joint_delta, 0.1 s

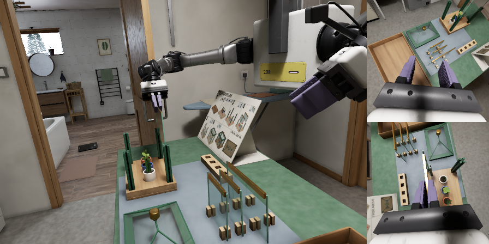R joints 85 51 -90 104 -72 46 -33, 548 -143 293, 16 69 -71, 97 -23 0, 5. L joints -15 121 -6 116 -9 23 -78, 475 373 362, 50 -59 -64, -77 -64 -1, 53. Torso joints 422. Camera 827 622 450, -43 -87 -26, -88 46 -9

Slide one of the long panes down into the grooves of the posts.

R463495492489483473480495
